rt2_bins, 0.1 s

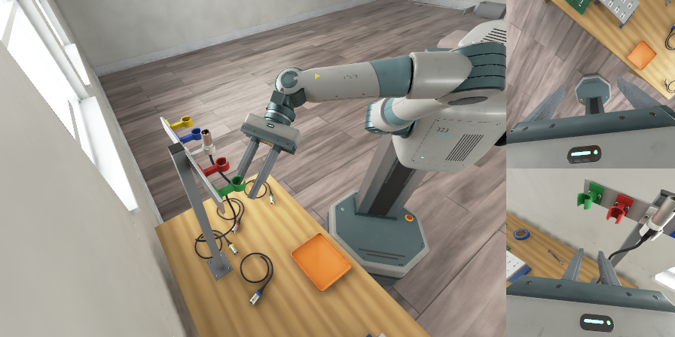R 581 -643 436, 76 -31 -56, -35 -94 4, 35. L 522 -39 475, 0 0 -100, 0 -100 0, 128. Camera 903 -535 854, -67 -17 -72, -20 98 -5

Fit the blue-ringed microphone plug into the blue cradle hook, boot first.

0 137 131 109 133 141 127 185 128 128 128 128 128 128 0
